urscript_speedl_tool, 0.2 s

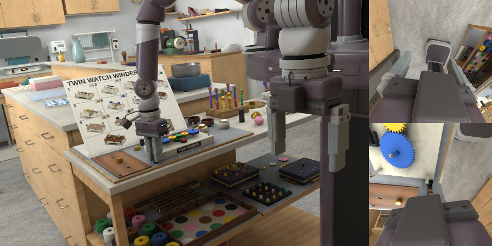R -131 369 989, 0 100 -1, 80 0 -60, 15. L 171 206 498, 0 100 0, -60 0 80, 94. Base. Camera 401, -3 26 96, 99 10 0

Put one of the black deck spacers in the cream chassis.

speedl(in_tool([0.000, -0.001, -0.047, 0.00, 0.00, -0.02]), a=5) # right
rq_move(254) # right
speedl(in_tool([0.000, 0.000, 0.000, 0.00, 0.00, 0.00]), a=5) # left
rq_move(0) # left
set_base([0.000, 0.000, 0.00])
